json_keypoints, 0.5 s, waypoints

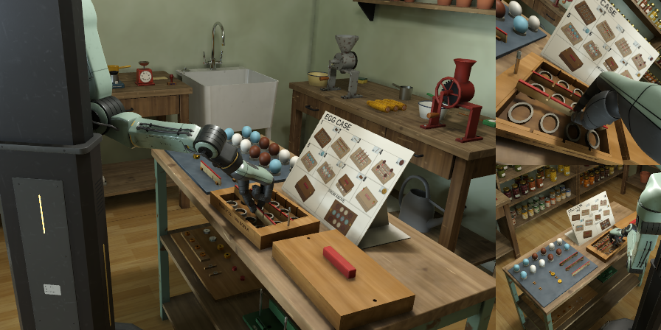R 17 -535 54, 5 -7 -100, 41 -91 9, 0, tips 19 49 148, 22 66 150, 8 54 75, -14 52 67. Base. Camera -1223 -587 674, 93 6 -37, 8 -100 4
{"arm": {"points": [10.9, -526.4, 174.0, 12.5, -526.3, 53.6, 20.7, -544.5, 55.3], "thumb": [19.3, 49.0, 148.4], "index": [21.9, 66.5, 149.7], "middle": [8.3, 54.1, 75.5], "ring": [-13.8, 52.1, 67.4]}, "base": [0.0, 0.0, 0.000]}

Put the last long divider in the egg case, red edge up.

{"arm": {"points": [11.4, -526.5, 161.9, 13.0, -526.3, 41.5, 21.2, -544.5, 43.3], "thumb": [20.9, 54.9, 146.5], "index": [23.4, 60.4, 147.7], "middle": [8.3, 53.6, 76.1]}, "base": [0.2, 0.0, 0.000]}
